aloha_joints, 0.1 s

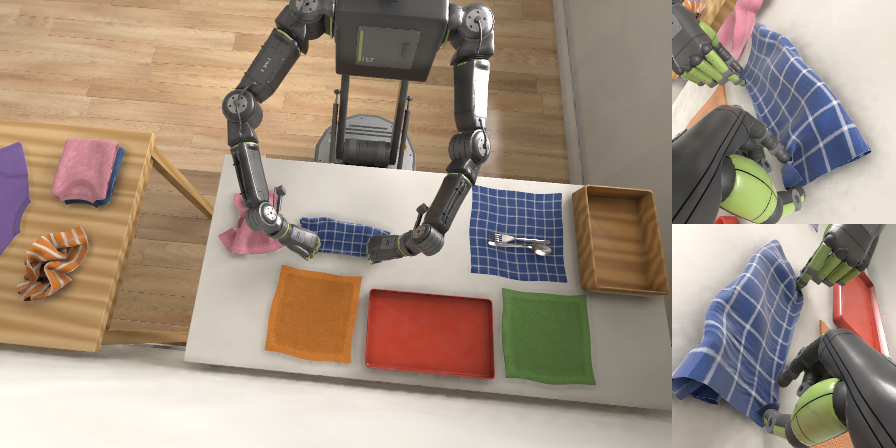R joints 77 31 -86 52 118 -59 -77, 620 -175 20, 14 1 -99, 12 99 3, 14, tips 15 26 125, 15 68 125, 6 43 74, -10 41 66, -22 39 60. L joints 67 9 -53 43 83 -76 -78, 615 47 22, 15 1 -99, 12 99 3, 14, tips 15 -26 124, 15 -68 125, 6 -43 74, -10 -40 66, -21 -39 60. Torso joints 370. Base. Camera 869 -60 1125, -29 -3 -96, -10 99 0
[1.173, 0.164, -0.924, 0.746, 1.444, -1.324, -1.364, 0.15, 0.015, -0.026, 0.124, 0.015, -0.068, 0.125, 0.006, -0.043, 0.074, -0.010, -0.040, 0.066, -0.021, -0.039, 0.060, 1.338, 0.547, -1.498, 0.914, 2.056, -1.031, -1.344, 0.15, 0.015, 0.026, 0.125, 0.015, 0.068, 0.125, 0.006, 0.043, 0.074, -0.010, 0.041, 0.066, -0.022, 0.039, 0.060, 0.370, 0.000, 0.000, 0.000]

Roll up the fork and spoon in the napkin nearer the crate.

[1.177, 0.180, -0.920, 0.786, 1.444, -1.341, -1.336, 0.15, 0.015, -0.026, 0.124, 0.015, -0.067, 0.125, 0.006, -0.043, 0.073, -0.010, -0.040, 0.066, -0.021, -0.039, 0.060, 1.356, 0.563, -1.501, 0.947, 2.043, -1.037, -1.316, 0.14, 0.015, 0.027, 0.125, 0.015, 0.068, 0.125, 0.006, 0.044, 0.074, -0.010, 0.041, 0.066, -0.022, 0.039, 0.060, 0.370, 0.000, 0.000, 0.000]
